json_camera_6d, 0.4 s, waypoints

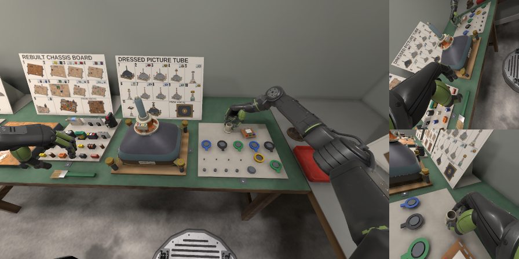R 166 -22 690, -37 83 41, -68 -54 49, 14, tips 16 25 124, 15 66 126, 6 43 74, -10 40 66, -21 39 59. L -380 83 407, -1 67 74, -73 50 -46, 41, tips 15 -19 124, 24 -75 125, 7 -75 125, -10 -40 66, -22 -40 59. Base. Head 2 47. Camera 523, 0 -68 -73
{"right": {"position": [0.166, -0.022, 0.690], "rotation": [-0.631, 0.101, -0.769, -0.683, -0.543, 0.489], "gripper": 0.014, "thumb": [0.016, 0.025, 0.124], "index": [0.015, 0.066, 0.126], "middle": [0.006, 0.043, 0.074], "ring": [-0.010, 0.040, 0.066], "little": [-0.021, 0.039, 0.059]}, "left": {"position": [-0.380, 0.083, 0.407], "rotation": [0.679, 0.545, -0.491, -0.734, 0.498, -0.462], "gripper": 0.041, "thumb": [0.015, -0.019, 0.124], "index": [0.024, -0.075, 0.125], "middle": [0.007, -0.075, 0.125], "ring": [-0.010, -0.040, 0.066], "little": [-0.022, -0.040, 0.059]}, "base": [0.000, 0.000, 0.000], "head": [0.031, 0.821]}

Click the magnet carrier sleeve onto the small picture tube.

{"right": {"position": [0.165, -0.023, 0.689], "rotation": [-0.631, 0.101, -0.769, -0.683, -0.543, 0.489], "gripper": 0.000, "thumb": [0.016, 0.038, 0.122], "index": [0.017, 0.053, 0.122], "middle": [0.006, 0.043, 0.071], "ring": [-0.010, 0.040, 0.063], "little": [-0.020, 0.039, 0.056]}, "left": {"position": [-0.380, 0.083, 0.406], "rotation": [0.679, 0.546, -0.491, -0.734, 0.498, -0.462], "gripper": 0.041, "thumb": [0.015, -0.019, 0.124], "index": [0.024, -0.075, 0.125], "middle": [0.007, -0.075, 0.125], "ring": [-0.010, -0.040, 0.066], "little": [-0.022, -0.040, 0.059]}, "base": [0.000, 0.000, 0.000], "head": [0.030, 0.821]}
